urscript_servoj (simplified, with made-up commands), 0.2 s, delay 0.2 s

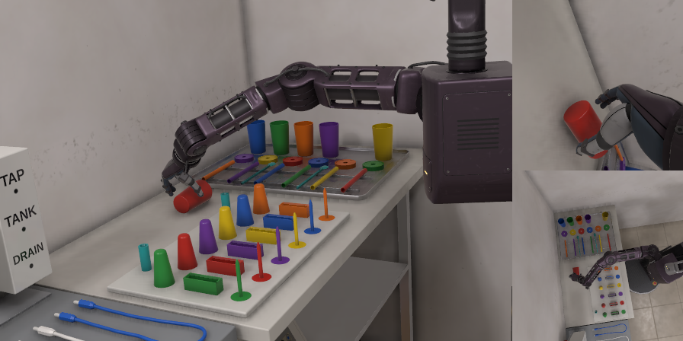R joints 96 24 -125 53 65 -66 54, 665 -301 48, -17 -47 -86, 94 -35 0, 70, tips 13 -2 104, 20 81 106, 6 81 105, -8 34 55, -18 33 50. Torso joints 569. Base. Camera 226 1197 555, 16 -94 -29, -99 -14 -9
servoj([1.6792, 0.4171, -2.1818, 0.9328, 1.1305, -1.1495, 0.9377])
rq_move(32)
set_thumb([0.013, -0.002, 0.104])
set_index([0.020, 0.081, 0.106])
set_middle([0.006, 0.081, 0.105])
set_ring([-0.008, 0.034, 0.055])
set_little([-0.018, 0.033, 0.050])
set_torso([0.569])
set_base([0.000, 0.000, 0.0000])

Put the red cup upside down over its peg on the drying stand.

servoj([1.6299, 0.2962, -2.2180, 0.7937, 1.1059, -1.2300, 0.8666])
set_ring([-0.009, 0.034, 0.054])
set_little([-0.018, 0.033, 0.049])
